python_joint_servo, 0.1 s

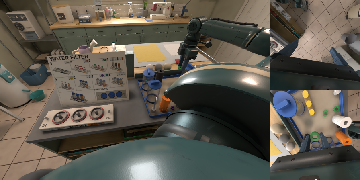R joints 70 111 -71 97 97 -89 -62, 255 -610 1077, 0 0 -100, -76 65 0, 33. L joints 141 84 -112 112 -74 115 -150, 330 419 1206, 0 0 -100, 0 100 0, 110. Torso joints 475. Base. Head -45 46. Camera 86 -57 1404, 49 -49 -72, -71 -71 0
right.servo_j([1.228, 1.930, -1.245, 1.693, 1.690, -1.557, -1.084])
right.gripper.move(0.033)
left.servo_j([2.464, 1.474, -1.955, 1.947, -1.294, 2.007, -2.622])
left.gripper.move(0.110)
torso.move(0.475)
base.move(0.000, 0.000, 0.000)
head.move(-0.784, 0.798)

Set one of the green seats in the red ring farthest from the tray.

right.servo_j([1.224, 1.885, -1.179, 1.798, 1.700, -1.604, -0.931])
right.gripper.move(0.028)
head.move(-0.782, 0.798)
